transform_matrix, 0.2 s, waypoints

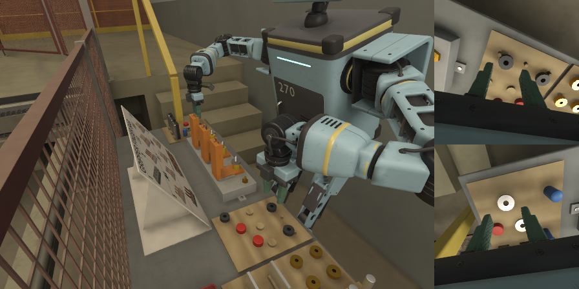R 361 -406 66, 0 0 -100, -1 100 0, 47. L 351 244 66, -1 1 -100, -17 99 1, 44. Base. Camera 683 643 546, -32 -79 -52, -92 40 -4
right matrix: -1.000 -0.005 0.001 0.361 -0.005 1.000 0.004 -0.406 -0.001 0.004 -1.000 0.066; gripper: 0.047
left matrix: -0.986 -0.169 -0.011 0.351 -0.169 0.986 0.007 0.244 0.009 0.009 -1.000 0.066; gripper: 0.044
base: 0.000 0.000 0.000

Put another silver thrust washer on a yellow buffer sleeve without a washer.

right matrix: -1.000 -0.005 -0.002 0.361 -0.005 1.000 0.004 -0.406 0.002 0.004 -1.000 0.064
left matrix: -0.987 -0.161 -0.011 0.351 -0.161 0.987 0.006 0.244 0.010 0.008 -1.000 0.066
